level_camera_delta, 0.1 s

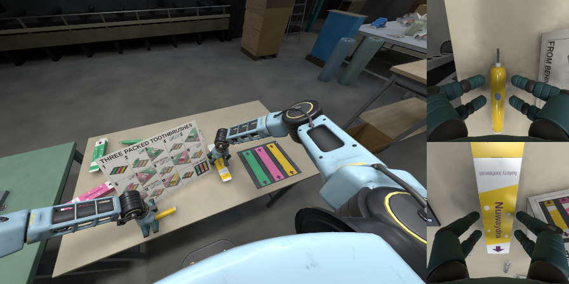R 30 678 435, -6 99 16, -94 0 -34, 59, tips 19 -37 131, 19 38 131, -19 38 131, -19 -38 131. L -268 709 137, 0 100 0, -40 1 92, 35, tips 19 26 110, 19 -25 110, -19 -25 110, -19 25 110. Base. Head -20 50. Camera 1567, 0 77 64, 100 0 0

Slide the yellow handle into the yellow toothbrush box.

R501512500500500500501t500500500i500501500m500500500r500499500 L500511499501500500501t500500500i500500500m500500500r500500500 B500500500 E501500
